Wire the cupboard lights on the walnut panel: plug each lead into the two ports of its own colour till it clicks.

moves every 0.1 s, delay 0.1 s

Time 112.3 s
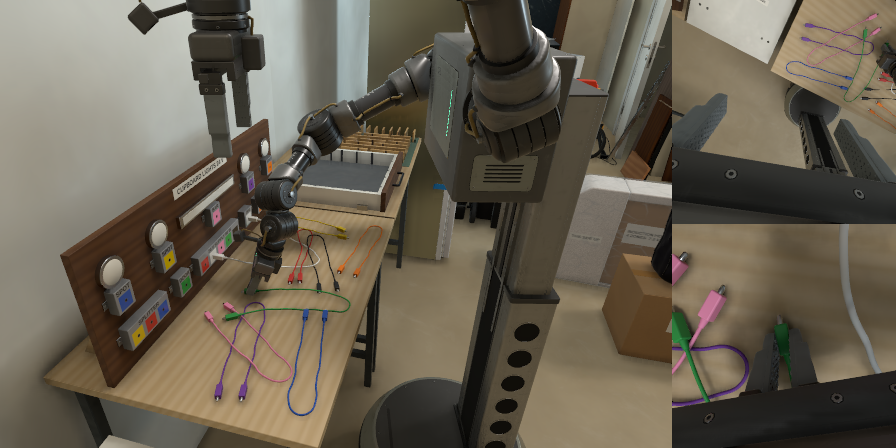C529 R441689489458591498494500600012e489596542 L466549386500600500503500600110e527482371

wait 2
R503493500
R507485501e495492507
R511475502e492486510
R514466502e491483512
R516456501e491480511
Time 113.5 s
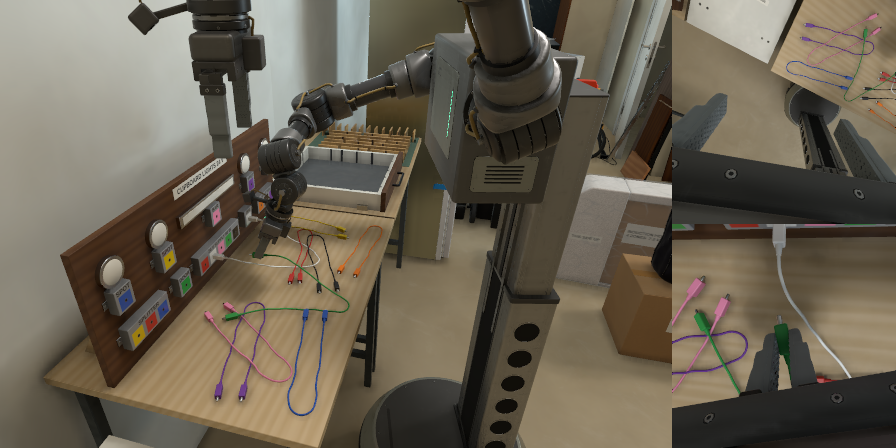C529 R447665499458591503506500600012e484584554 L466549385500600500503500600110e527482371

R483499548500516501500
R481501540501512501500
R478507526501507501500
R475513514
R476514507
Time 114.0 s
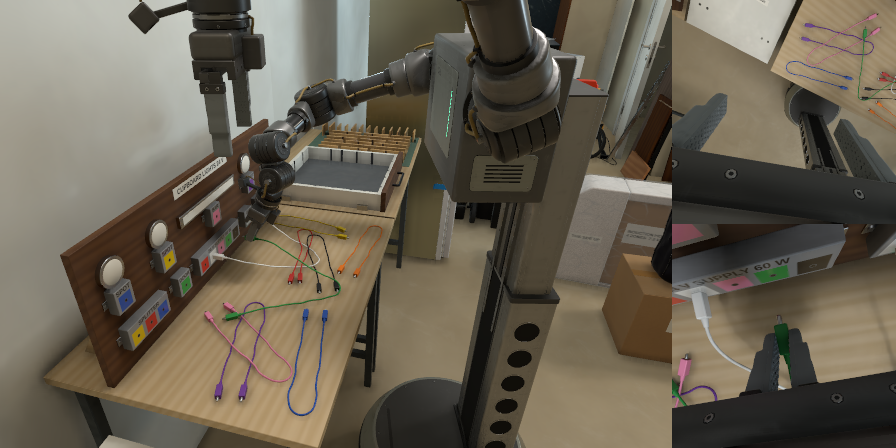C529 R437666519458590512527500596012e485583566 L466549386500600500503500600110e527482371

R481510504
R490505502
hold
hold
hold
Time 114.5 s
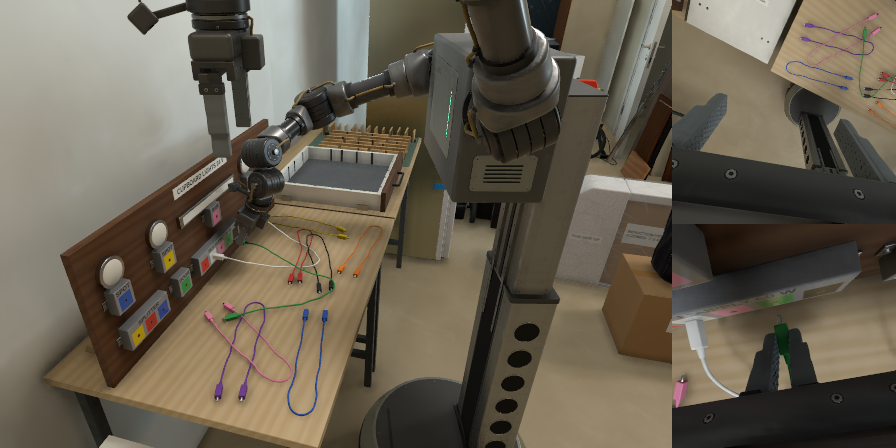C529 R431670521458590512527500596012e485584564 L466549386500600500503500600110e527482371

hold
R498501501500500499500
R495501502499501499500
R492500502
R490499503
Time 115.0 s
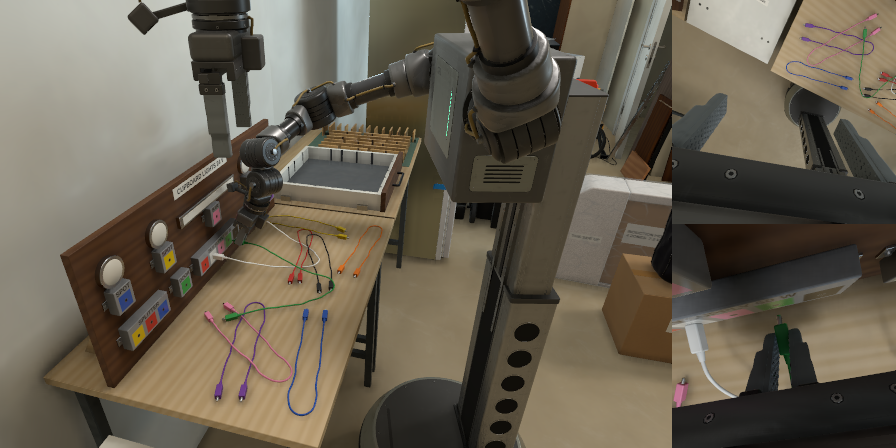C529 R429670521459590512528500596012e485584564 L466549386500600500503500600110e527482371

R488499503
R488499503
R487500504
R486500504
R488500504
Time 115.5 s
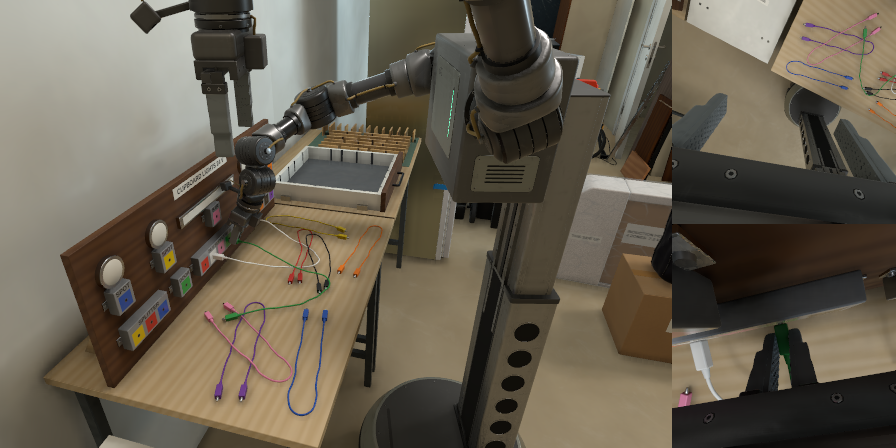C529 R425670523460591511528500596012e485584563 L466549386500600500503500600110e527482371

hold
hold
hold
R494501502e499496501
R497501501
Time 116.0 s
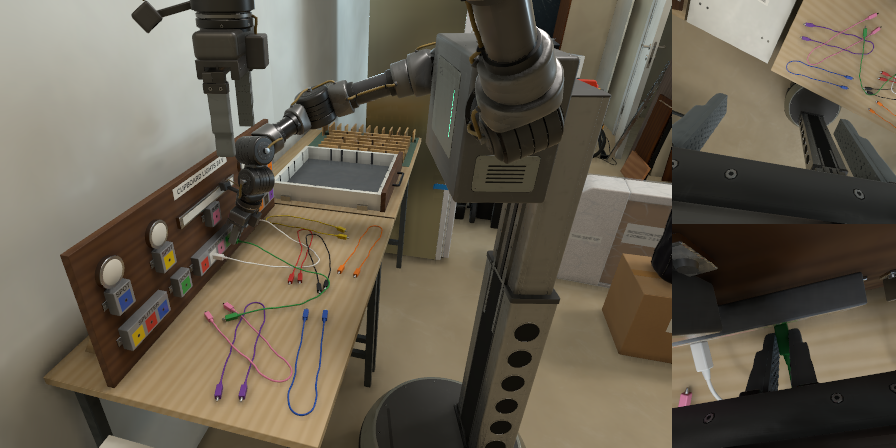C529 R425670523460591511527500596012e485584562 L467548386500600500503500600110e527482371

R500501501
R502501500
hold
hold
R502500500500500500520
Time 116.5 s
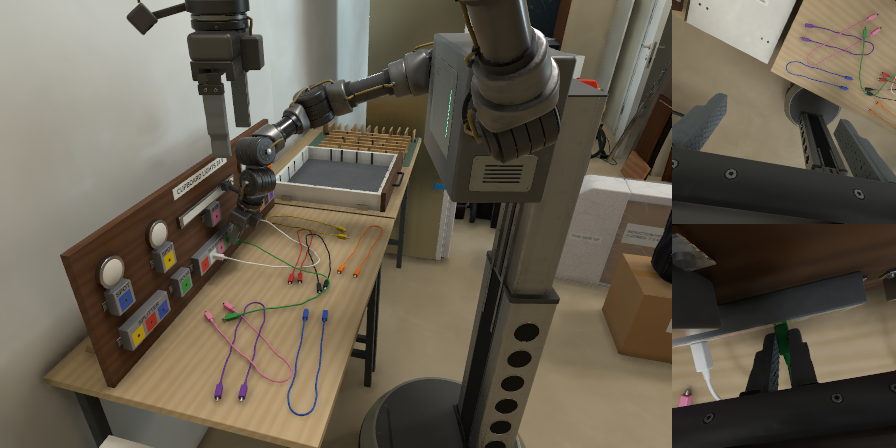C529 R425670523458590512528500596012e485583563 L466549386500600500503500600110e527482371

hold
hold
hold
hold
R500500500
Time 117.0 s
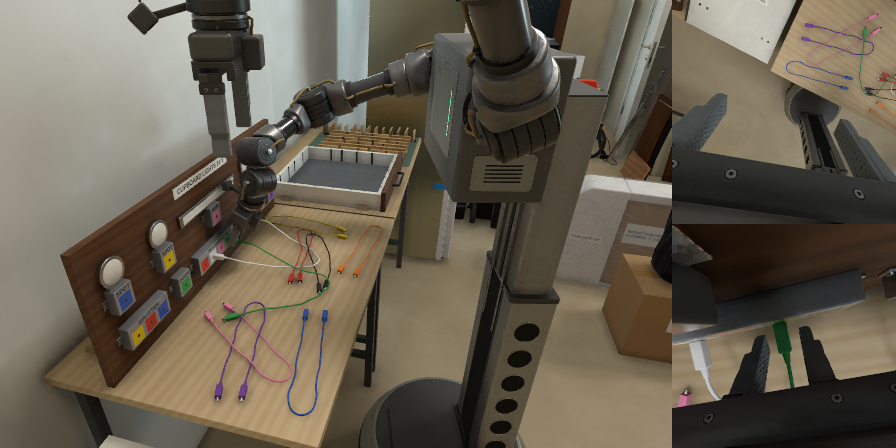C529 R426670523458590512528500596032e485583563 L466549386500600500503500600110e527482371

R501500500
R506496498
R514490497
R527482495500499500500
R537476497500498499500
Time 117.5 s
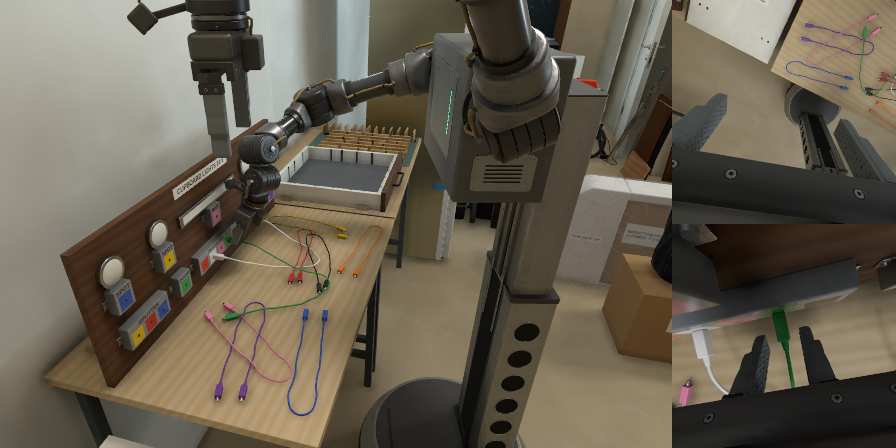C529 R430667521459590512528500596032e485583564 L466549386500600500503500600110e527482371

R543474509500493498500
R543474523500487498500e506480544
R542476534500483497500e509470553
R540478539500482496500e515471557
R539479541500481496500
